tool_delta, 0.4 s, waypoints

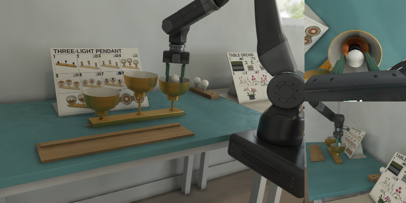R 112 252 1186, 0 100 0, 99 0 -13, 51. Base. Camera 416, 2 29 96, 100 -6 0

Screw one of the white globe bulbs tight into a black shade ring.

R499500500500500498494 B500500500
